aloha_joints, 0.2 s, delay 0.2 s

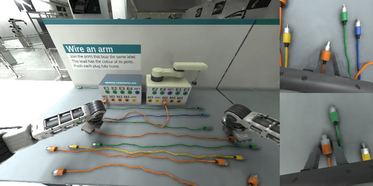R joints 36 65 -51 97 45 -93 116, 406 -475 20, 1 -45 -89, -100 -2 0, 33. L joints 47 46 -66 106 39 -107 129, 422 294 21, 10 45 -89, 98 -21 0, 33. Torso joints 460. Base. Head 3 36. Camera 127 4 498, 81 4 -59, 5 -100 0
[0.825, 0.802, -1.151, 1.846, 0.688, -1.866, 2.244, 0.30, 0.627, 1.142, -0.886, 1.687, 0.778, -1.617, 2.023, 0.30, 0.460, 0.000, 0.000, 0.000, 0.048, 0.631]

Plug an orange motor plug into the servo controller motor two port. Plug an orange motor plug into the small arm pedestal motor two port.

[0.825, 0.802, -1.151, 1.846, 0.688, -1.866, 2.244, 0.04, 0.627, 1.143, -0.886, 1.688, 0.778, -1.617, 2.023, 0.00, 0.460, 0.000, 0.000, 0.000, 0.048, 0.631]
